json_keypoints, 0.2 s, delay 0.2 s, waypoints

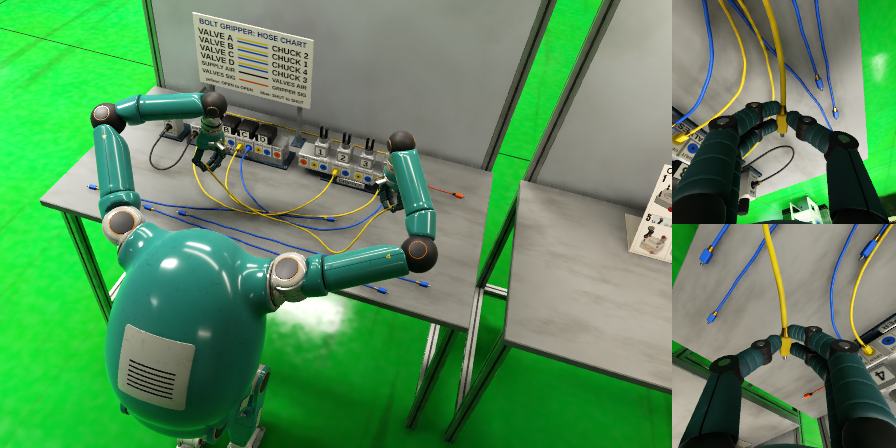R 455 -414 179, 4 -4 -100, 69 72 -1, 6, tips 0 -10 145, 12 11 146, -12 13 147. L 435 167 158, -4 17 -99, -86 49 12, 6, tips 0 10 144, 12 -12 146, -12 -14 146. Base. Camera -707 -496 1293, 67 14 -73, 29 -95 8
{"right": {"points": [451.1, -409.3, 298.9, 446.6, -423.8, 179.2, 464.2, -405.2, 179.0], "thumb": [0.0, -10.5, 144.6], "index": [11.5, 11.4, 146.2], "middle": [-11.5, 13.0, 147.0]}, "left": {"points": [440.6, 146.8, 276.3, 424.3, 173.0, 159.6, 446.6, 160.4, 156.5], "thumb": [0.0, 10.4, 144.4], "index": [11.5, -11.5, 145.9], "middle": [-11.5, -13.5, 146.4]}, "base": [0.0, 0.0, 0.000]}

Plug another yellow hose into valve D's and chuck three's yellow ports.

{"right": {"points": [507.4, -362.6, 298.9, 508.6, -374.2, 179.1, 518.9, -357.0, 179.2], "thumb": [0.0, 8.9, 134.6], "index": [11.5, -2.2, 140.5], "middle": [-11.5, -4.9, 139.5]}, "left": {"points": [508.2, 120.8, 285.4, 497.6, 152.8, 169.8, 511.2, 138.5, 166.4], "thumb": [0.0, -8.6, 134.1], "index": [11.5, 2.5, 140.0], "middle": [-11.5, 2.8, 139.5]}, "base": [-0.1, -0.4, 0.000]}
